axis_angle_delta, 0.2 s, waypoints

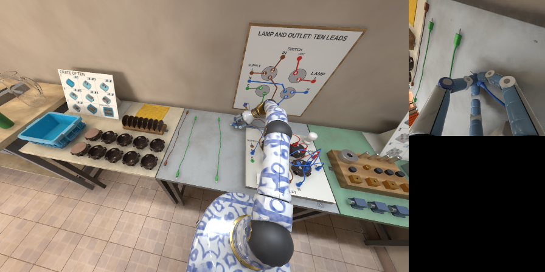R 701 90 23, 1 65 -76, -3 -76 -65, 4, tips 0 -6 143, 11 3 145, -12 3 145. Base. Head 12 52. Camera 14 166 716, 61 12 -78, 20 -98 0

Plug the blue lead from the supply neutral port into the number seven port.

position: 0.0 0.0 2.4; rotation: -0.95 0.25 -0.17 0.1; gripper: 0.5; thumb: 0.0 0.9 -0.6; index: -2.4 -0.9 -1.6; middle: 2.5 -1.0 -1.7
